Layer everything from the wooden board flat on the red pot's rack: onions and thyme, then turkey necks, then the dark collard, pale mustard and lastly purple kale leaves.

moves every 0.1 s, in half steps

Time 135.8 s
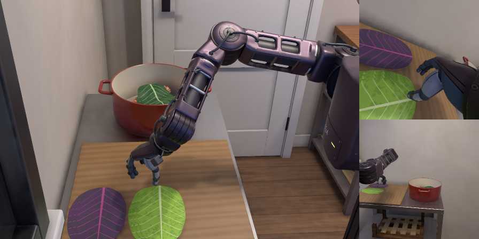C533 R480670445504600497415505553052t512507604i520571605m506572605r492534555l482533550e530597488

hold
hold
hold
hold
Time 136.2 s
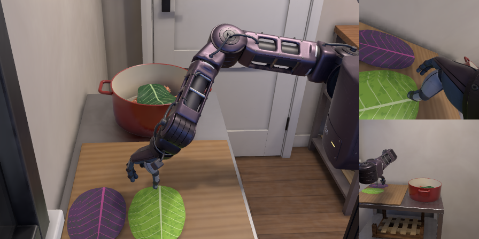C533 R480671444504600497415505553052t512507604i520571605m506572605r492534555l482533550e530597486

R501522501
R499544504
R497556503
R500550500
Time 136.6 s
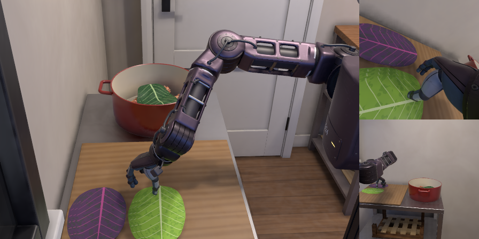C533 R480678445504600497415505552052t512507604i520571605m506572605r492534555l482533550e529602486

R501530499500498500500
hold
R501500499500500500500
hold
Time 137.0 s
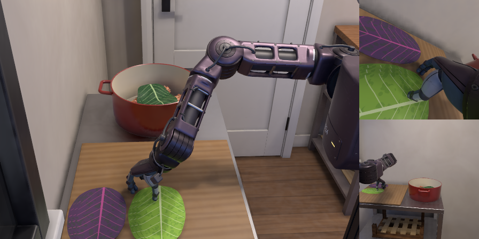C533 R480682445504600497415505552052t512507604i520571605m506572605r492534555l482533550e529605486

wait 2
R503502500
R504504498
hold
Rt500506500i500496500m500495500
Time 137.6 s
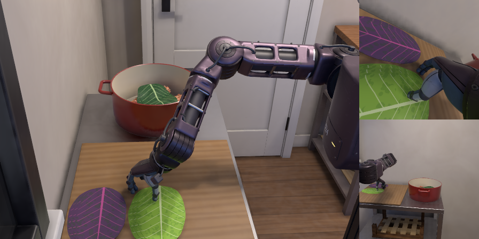C533 R480682444504600497415505552052t512507604i520572605m506572605r492534555l482533550e529605486

R501504499
Rt500506500
Rt500505500i500495500m500495500
Rm500495500
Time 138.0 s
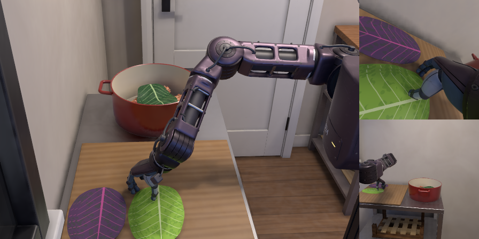C533 R480682444504600497415505552043t512512604i520569605m506565605r492534555l482533550e529605486

Rt500504500i500495500
Rt500504500i500495500m500495500
Rt500504500i500495500m500495500
Rt500505500i500495500m500495500
